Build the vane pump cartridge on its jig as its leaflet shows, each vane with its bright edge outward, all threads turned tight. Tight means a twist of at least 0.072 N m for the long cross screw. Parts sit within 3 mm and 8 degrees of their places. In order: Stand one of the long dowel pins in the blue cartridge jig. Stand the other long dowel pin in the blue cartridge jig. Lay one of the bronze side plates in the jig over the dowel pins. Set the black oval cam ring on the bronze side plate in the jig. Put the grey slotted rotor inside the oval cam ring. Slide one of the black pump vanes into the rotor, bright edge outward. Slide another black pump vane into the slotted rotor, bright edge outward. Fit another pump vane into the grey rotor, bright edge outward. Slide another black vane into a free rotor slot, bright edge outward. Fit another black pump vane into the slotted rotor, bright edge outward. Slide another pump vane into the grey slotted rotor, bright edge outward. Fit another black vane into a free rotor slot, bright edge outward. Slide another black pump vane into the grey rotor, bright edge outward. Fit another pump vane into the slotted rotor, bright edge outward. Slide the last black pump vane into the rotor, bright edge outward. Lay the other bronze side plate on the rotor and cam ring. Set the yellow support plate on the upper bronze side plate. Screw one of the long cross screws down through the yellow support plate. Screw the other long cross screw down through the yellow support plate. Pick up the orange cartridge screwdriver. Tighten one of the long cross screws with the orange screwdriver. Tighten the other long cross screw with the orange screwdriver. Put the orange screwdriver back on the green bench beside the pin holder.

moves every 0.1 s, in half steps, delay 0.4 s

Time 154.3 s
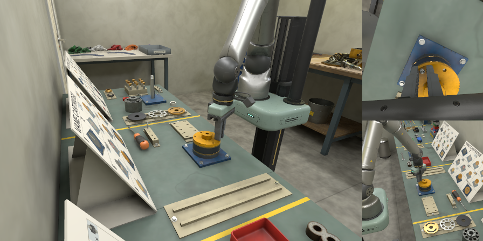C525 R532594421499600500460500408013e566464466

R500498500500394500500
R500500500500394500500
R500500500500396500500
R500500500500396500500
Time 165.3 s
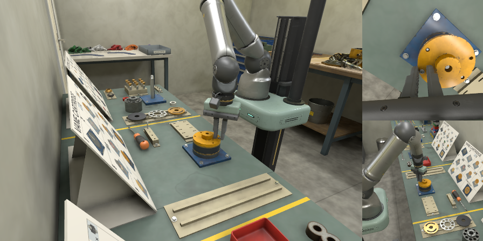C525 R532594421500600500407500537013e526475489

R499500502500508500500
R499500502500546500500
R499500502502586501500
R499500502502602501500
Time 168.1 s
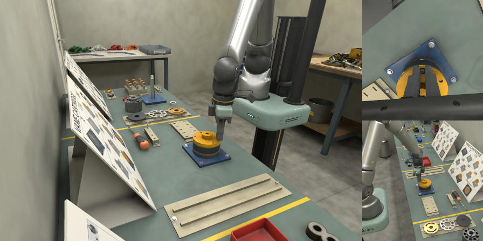C525 R533594421500600500473500404008e566465466

R497500500502604501500
R497500500502604501500
R497500500500604500500
R497500500499606502500
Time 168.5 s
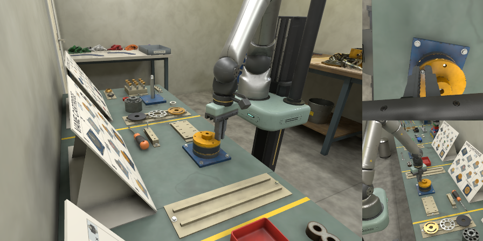C525 R533594421500600500411500454008e572465462

R497500500502598501500
R499500502502560501500
hold
R499502502500504500500
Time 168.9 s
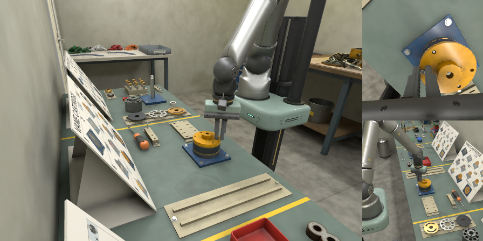C525 R532594421500600500405501532008e578467458

hold
R499502502500500500510
R499502502500500500507
hold
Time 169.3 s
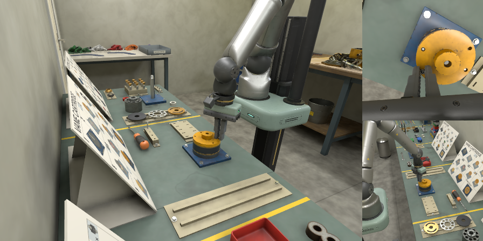C525 R532594421500600500417500556007e581468457

hold
R500498500
R500490500
R500482500
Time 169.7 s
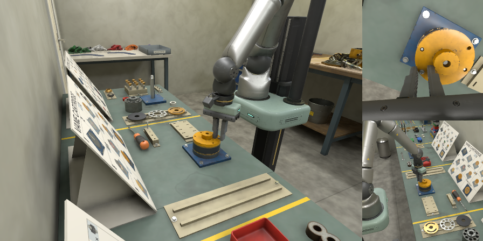C525 R532594421500600500418500557014e581468457

R500478500
R500480500502496501504
R491488506500484500500
R476496512500468500500
R459500522500448500500
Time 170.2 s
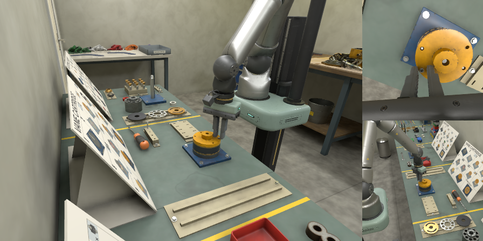C525 R532591421500600500418500557014e582467459

R448500529500428500500
R435500537500414500500
R429500539500406500500
R426500539500402500500
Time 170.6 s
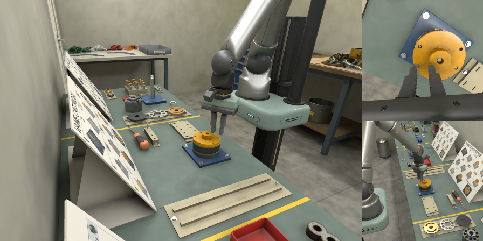C525 R528589423500600500409500541018e578465461

R427500541500402500500
R427500541500400500500
R427500541500400500500
R429500539500402500500
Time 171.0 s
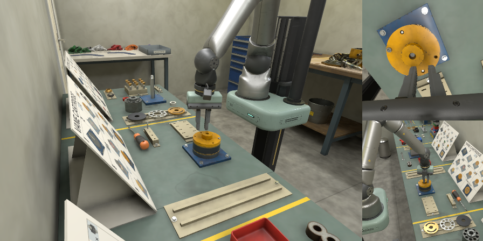C525 R514589431500600500403500474018e564465467

R430500540500402500500
R427500541500400500500
R427500541500400500500
R429500539500402500500
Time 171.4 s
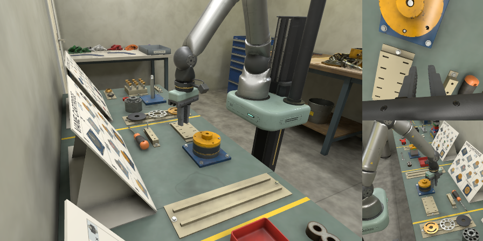C525 R498589441500600500448500414018e551466474

R429500539500404500500
R435508537500412500500
R444516531500424500500
R460528523500444500500
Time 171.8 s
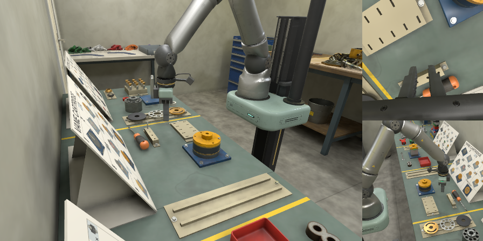C525 R482589450500600500522500402018e538469482

R475534514499464502500
R488530506499482502500
R497522500
R500514500
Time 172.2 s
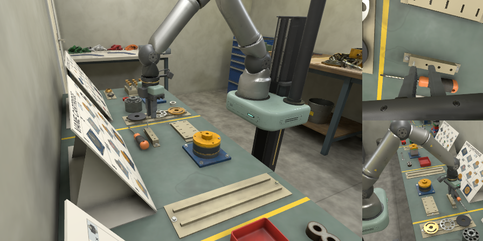C525 R468592458500600500575500434018e527474489

R500508500
hold
hold
hold
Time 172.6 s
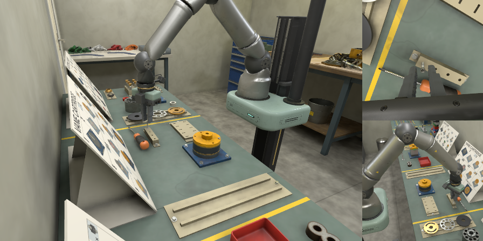C525 R466598459500600500583500444018e524477489

R500500500500500500482
hold
hold
hold
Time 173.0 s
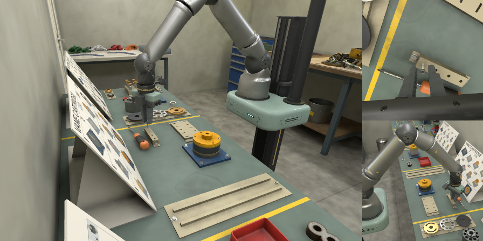C525 R466598459500600500583500444016e524477489

R500496500
R500486500
R500470500
R502456501
R504448498500492500500
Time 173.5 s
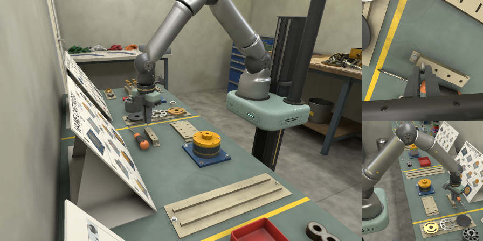C525 R466598459500600500583500444008e524477489

R510448493501478498500
R522458484501460498500
R534470475500438500500
R543482469500420500500
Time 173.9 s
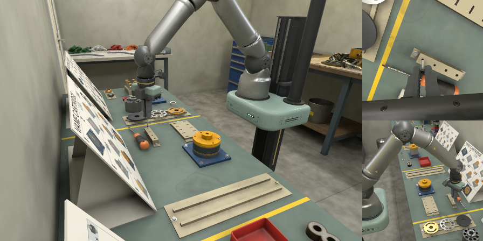C525 R466589459500600500584500446008e528472491

R548494466500410500500
R549500464500404500500
R550500463500402500500
R550500463500404500500
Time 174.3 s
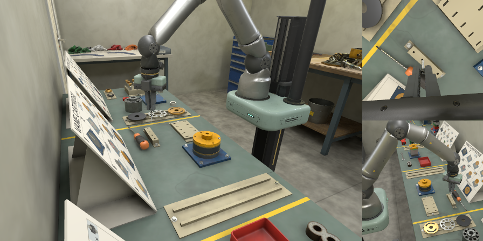C525 R473582454500600500599500488008e533468494

R550500463498404499500
R549500464498402499500
R551500465500402500500
R550500463500402500500
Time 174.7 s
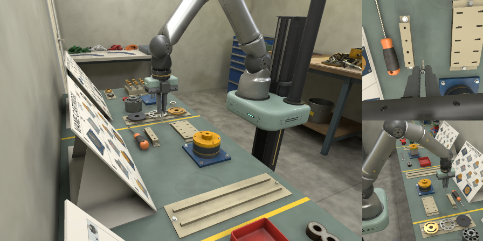C525 R484582446500600500581500559008e535467495

R550500463500402500500
R550500463500402500500
R552500464498404499500
R548502466500408497500e492506494
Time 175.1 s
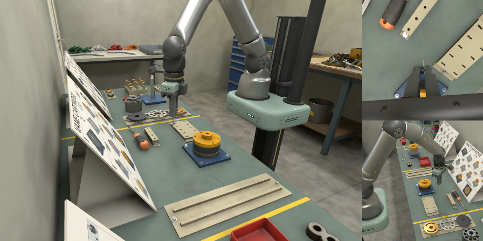C525 R495582437500600500517500599008e534467496

R542500471500418500500e492506491
R534500475500436500500
R522500484500456500500
R513500490500474500500
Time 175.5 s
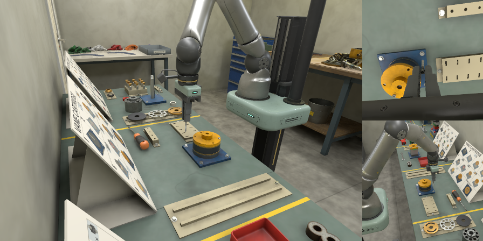C525 R506582429500600500446500584008e532468496

hold
R500502500
hold
R500500500500500500500
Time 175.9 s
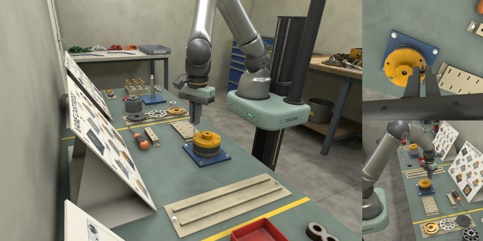C525 R512582425500600500419500559008e531469495

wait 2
R500502500
R500506500
R500510500
R500512500
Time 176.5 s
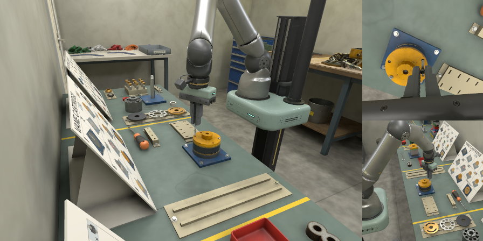C525 R512582425500600500419500558008e530469495

hold
hold
hold
R500508500
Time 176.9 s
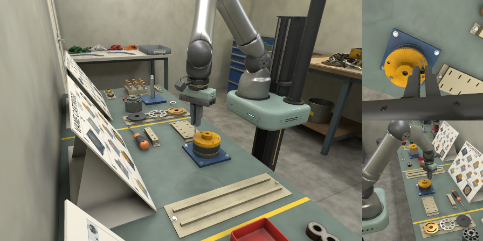C525 R512584425500600500419500558008e530470494

R500518500
R500530500
R500534500
R500532500
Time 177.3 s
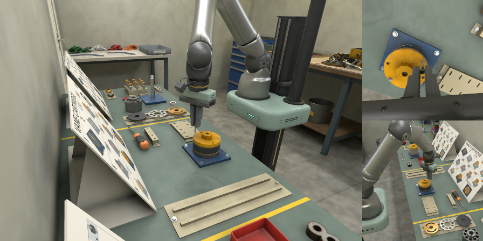C525 R512585425500600500419500558008e529471494

R500524500
R500514500
R500508500
hold
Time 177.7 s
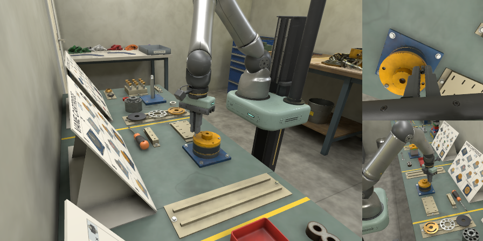C525 R512592425500600500419500558008e526474491

hold
R499502502500546500500
R499502502500590500500
R500502500500604500500
R500502500500606500500
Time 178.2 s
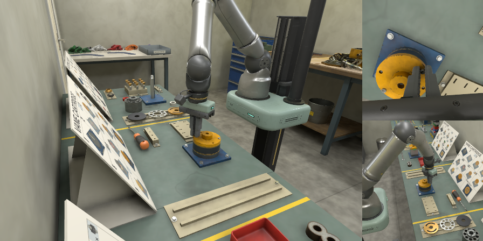C525 R512594425500600500419500558008e526475491

R500502500502606501500
R499502502502606501500
R500502500500606500500
R500502500500606500500
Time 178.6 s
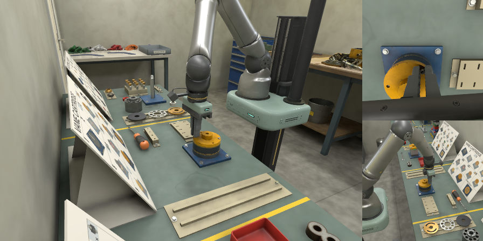C525 R512594425500600500470500595008e532471486

R500502500500606500500
R500502500500606500500
R500502500500604500500
R500502500500606500500
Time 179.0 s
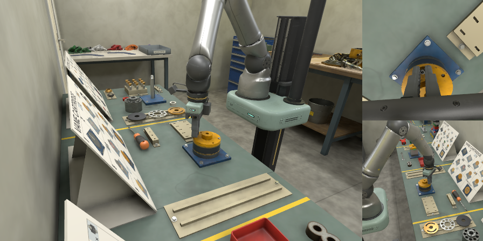C525 R512594425500600500549500587008e538469481

R500502500500606500500
R500502500500604500500
R500502500500604500500
R500502500500606500500
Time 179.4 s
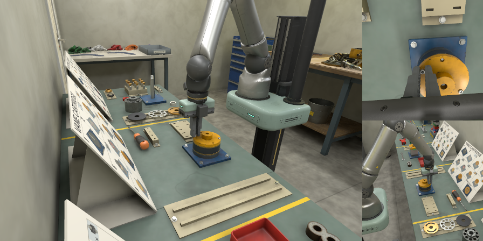C525 R512594425500600500597500525008e544468476

R500502500500606500500
R500502500500606500500
R500502500500606500500
R500502500500604500500
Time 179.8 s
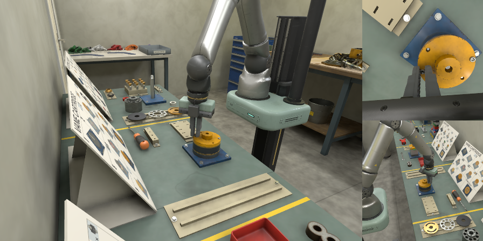C525 R512594425500600500585500447008e550467471

R500502500500604500500
R499502502500606500500
R499500502500606500500
R499500502500604500500
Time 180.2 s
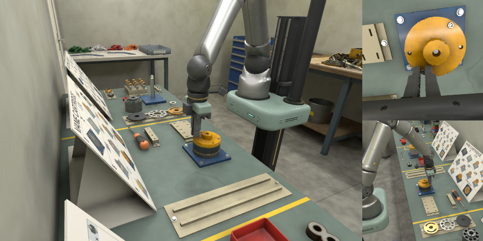C525 R512594425500600500519500402008e556467466

R500500500500604500500
R499500502500606500500e533512472
R499500502500606500500
R499500502500604500500
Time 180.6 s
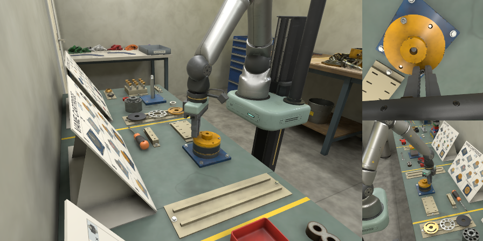C525 R512594425500600500434500425008e562469461

R499500502500604500500
R499500502502604501500
R499500502502604501500
R499500502500598500500
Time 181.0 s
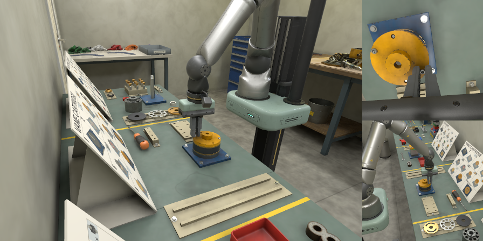C525 R512594425500600500400500496008e568471455

R500500500500560500500
R500500500502520501500
hold
hold
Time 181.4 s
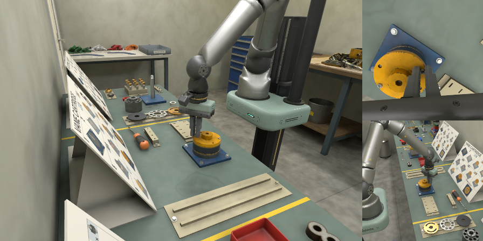C525 R512594425500600500421500562008e575475450

R499500502500498500510
R499500502500498500505
R500500500500492500500
R501500498500456500500
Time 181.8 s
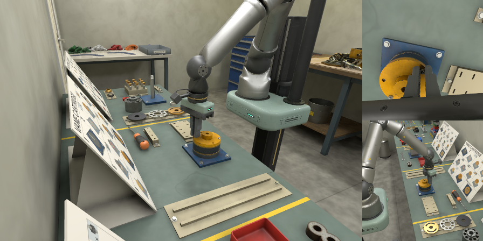C525 R512594425500600500434500575008e576475449

R500500500500416500500
R500500500500398500500
R500500500500396500500
R500500500500396500500
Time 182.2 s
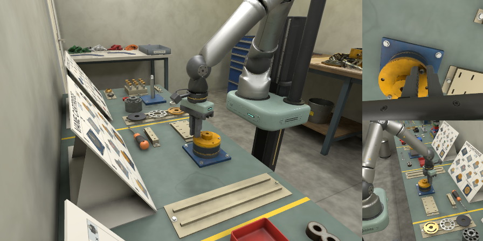C525 R512594425500600500428500569013e574474450

R500500500500396500500
R500500500500396500500
R500500500500396500500
R500500500500396500500
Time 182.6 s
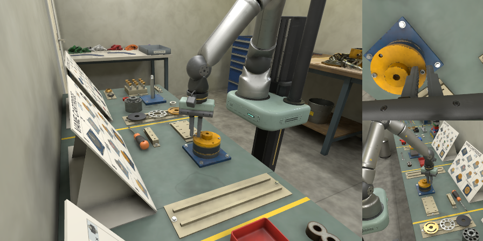C525 R512594425500600500401500489013e568471456

R500500500500398500500
R500500500500396500500
R500500500501396498500
R500500500501398498500
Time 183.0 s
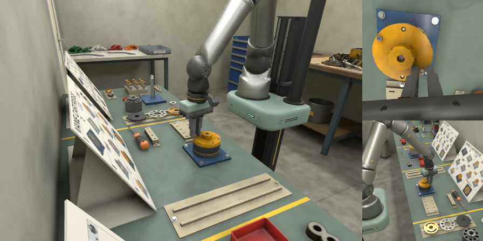C525 R512594425500600500431500427013e561469461

R500500500500396500500
R500500500500396500500
R500500500500396500500
R500500500500396500500
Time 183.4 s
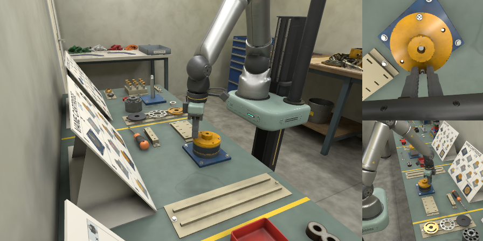C525 R512594425500600500515500401013e555468466

R500500503500396500500
R500500500500396500500
R500500500500398500500
R500500500500398500500
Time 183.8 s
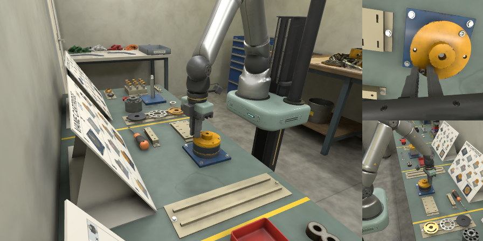C525 R512594425500600500576500435013e550467471

R500500500500396500500e478504516
R500500500500396500500
R500500500500396500500
R500500500500396500500
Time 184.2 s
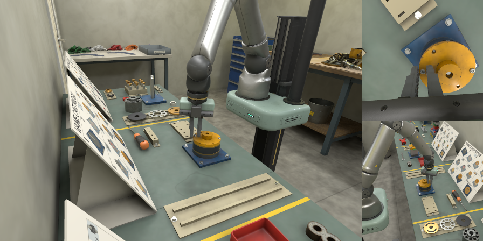C525 R512594425500600500600500509013e544468476

R500500500500396500500
R500500500500396500500
R500500500500396500500
R500500500500398500500
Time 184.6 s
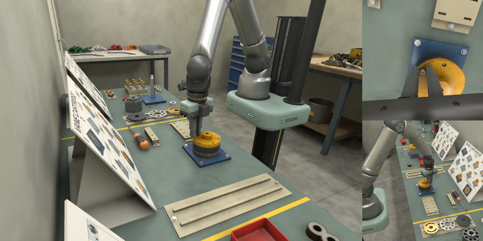C525 R512594425500600500562500578013e538469481

R500500500500398500500
R500502500500396500500
R500500500500402500500
R500500500500440500500
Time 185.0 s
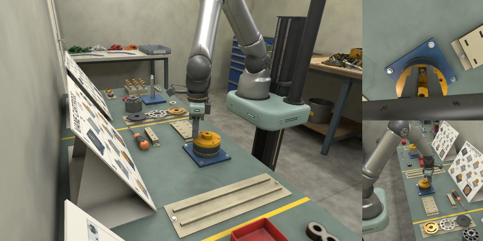C525 R512594425500600500486500599013e532471486

hold
hold
hold
R500500500500500500487
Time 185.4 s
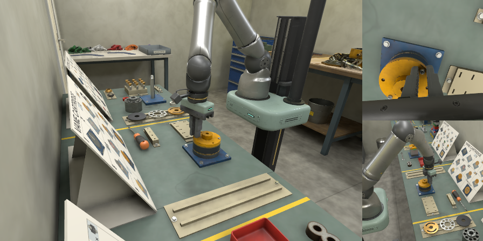C525 R512594425500600500423500564013e526475491

hold
hold
hold
R499500502500508500500
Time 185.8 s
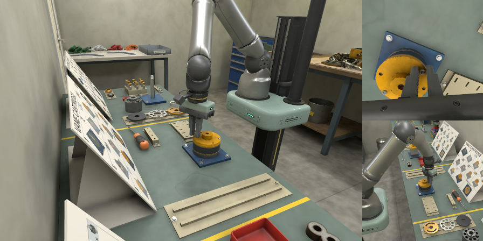C525 R512594425500600500421500562012e526475491

R499500502500546500500
R499500502500586500500
R500500500500602500500
R500500500500604500500
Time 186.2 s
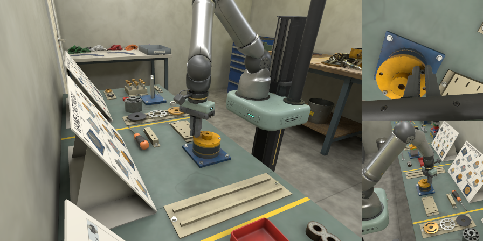C525 R512594425500600500423500563008e526474490

R500500500500606500500
R500500500500606500500
R500500500501604498500
R500500500501604498500
